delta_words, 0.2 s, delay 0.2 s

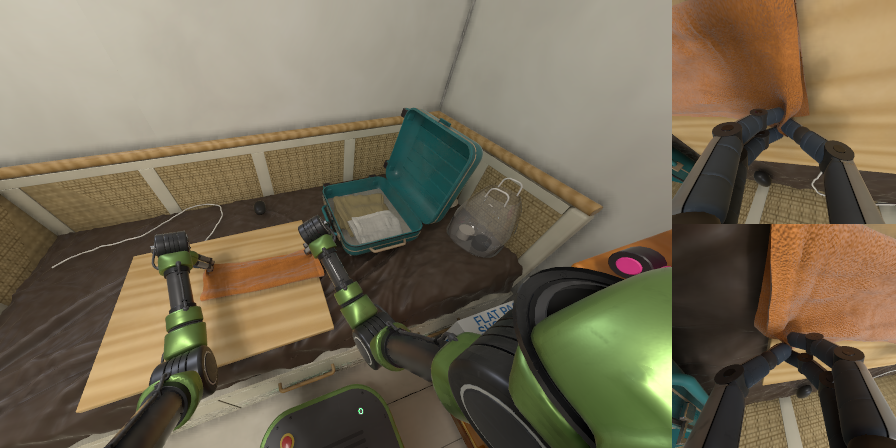R -96 723 556, -39 89 24, -80 -19 -56, 0, tips 0 -1 142, 12 12 144, -12 5 148. L -485 722 469, 21 93 30, -98 20 7, 0, tips 0 5 145, 12 -8 146, -12 -6 148. Base. Head -18 46. Camera 793, 0 72 69, 100 0 0

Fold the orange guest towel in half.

R right 1 down 1 away 2 tipaway 0 open 3t500484503i500507502m500512499 L left 2 down 1 away 1 tipaway 0 open 1t500512500i500491499m500490498 B500500500
